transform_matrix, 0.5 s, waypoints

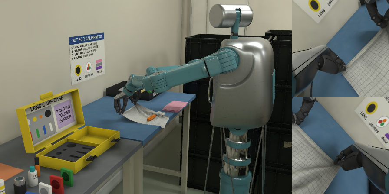R 657 -99 871, 0 0 -100, 99 10 0, 0, tips 17 54 119, 26 47 123, 4 55 125. L 657 99 870, 0 0 -100, -99 11 0, 0, tips 16 -41 125, 22 -52 126, 6 -48 126. Base. Camera -212 1763 1462, 38 -89 -26, -92 -40 1
right matrix: -0.102 0.995 -0.003 0.657 0.995 0.102 -0.001 -0.099 0.000 -0.003 -1.000 0.871; gripper: 0.000; thumb: 0.017 0.054 0.119; index: 0.026 0.047 0.123; middle: 0.004 0.055 0.125
left matrix: -0.109 -0.994 -0.002 0.657 -0.994 0.109 -0.001 0.099 0.002 0.002 -1.000 0.870; gripper: 0.000; thumb: 0.016 -0.041 0.125; index: 0.022 -0.052 0.126; middle: 0.006 -0.048 0.126
base: 0.000 0.000 0.000

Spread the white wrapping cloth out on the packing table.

right matrix: -0.102 0.995 -0.011 0.657 0.995 0.102 -0.004 -0.099 -0.003 -0.011 -1.000 0.868; thumb: 0.018 0.066 0.112; index: 0.020 0.037 0.118; middle: 0.004 0.047 0.121
left matrix: -0.109 -0.994 -0.002 0.657 -0.994 0.109 -0.001 0.099 0.001 0.002 -1.000 0.867; thumb: 0.019 -0.072 0.110; index: 0.019 -0.031 0.116; middle: 0.005 -0.037 0.119
